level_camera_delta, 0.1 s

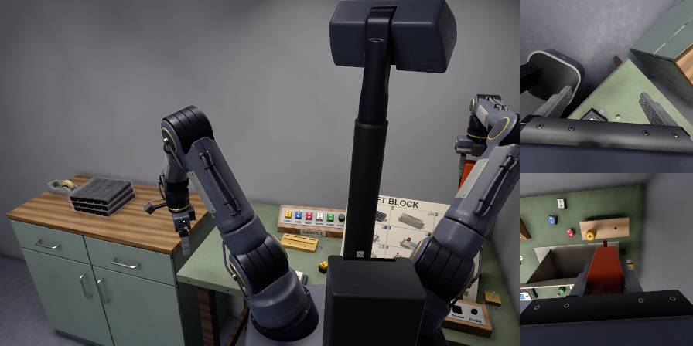R 666 532 1071, -1 100 -1, 94 0 -34, 42. L -264 697 967, 0 100 0, -32 0 95, 110. Base. Camera 877, -1 43 90, 100 3 0

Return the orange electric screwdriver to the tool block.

R531538507500500500490 L500500500 B500500500
